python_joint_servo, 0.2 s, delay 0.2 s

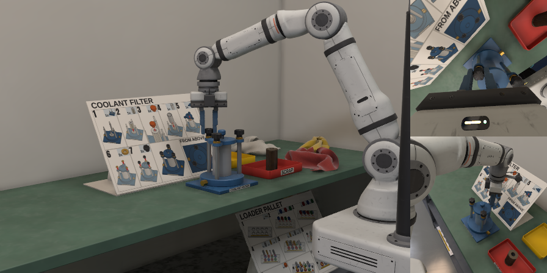R joints -20 20 91 1 69 -121, 558 185 167, -1 1 -100, -63 -78 0, 25. Torso joints 415. Camera -603 1277 401, 72 -67 -16, -68 -73 -1
arm.servo_j([-0.352, 0.351, 1.586, 0.009, 1.208, -2.113])
arm.gripper.move(0.025)
torso.move(0.415)

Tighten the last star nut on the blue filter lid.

arm.servo_j([-0.356, 0.354, 1.583, 0.006, 1.209, -1.191])
arm.gripper.move(0.000)
